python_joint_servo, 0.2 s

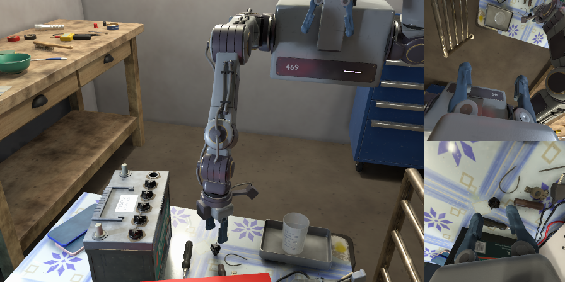R joints 102 1 3 72 4 -31 43, 463 -214 77, 0 0 -100, 70 71 0, 37. L joints 157 -12 31 64 -74 -92 107, 311 -22 526, 0 0 -100, 0 -100 0, 72. Torso joints 497. Base. Camera 1138 -69 699, -85 -20 -48, -23 97 1
right.servo_j([1.782, 0.009, 0.059, 1.250, 0.066, -0.536, 0.746])
right.gripper.move(0.037)
left.servo_j([2.742, -0.209, 0.545, 1.113, -1.291, -1.611, 1.870])
left.gripper.move(0.072)
torso.move(0.497)
base.move(0.000, 0.000, 0.000)

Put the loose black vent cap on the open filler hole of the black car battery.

right.servo_j([1.755, 0.002, 0.054, 1.226, 0.067, -0.530, 0.740])
